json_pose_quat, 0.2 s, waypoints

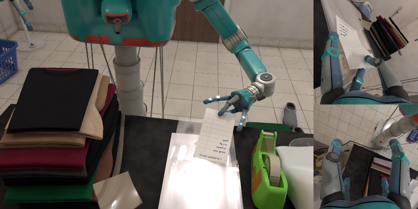R 354 -243 1138, -22 -13 -97, 35 91 -20, 126, tips 0 -73 123, 72 0 123, 0 73 123, -73 0 123. L 358 415 844, 68 -71 -17, 17 -7 98, 0, tips 0 6 125, 79 0 121, 0 -4 127, -75 0 122. Camera 1101 316 1462, -77 -12 -62, -16 99 0
{"right": {"position": [0.354, -0.243, 1.138], "rotation": [0.096, -0.189, -0.974, 0.085], "gripper": 0.126, "thumb": [0.000, -0.073, 0.123], "index": [0.072, 0.000, 0.123], "middle": [0.000, 0.073, 0.123], "ring": [-0.073, 0.000, 0.123]}, "left": {"position": [0.358, 0.415, 0.844], "rotation": [0.606, 0.700, 0.309, 0.218], "gripper": 0.000, "thumb": [0.000, 0.006, 0.125], "index": [0.079, 0.000, 0.121], "middle": [0.000, -0.004, 0.127], "ring": [-0.075, 0.000, 0.122]}}

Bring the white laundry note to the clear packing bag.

{"right": {"ring": [-0.072, 0.000, 0.123]}, "left": {"position": [0.374, 0.415, 0.844], "rotation": [0.605, 0.700, 0.309, 0.218], "thumb": [0.000, -0.010, 0.115], "middle": [0.000, 0.021, 0.113]}}
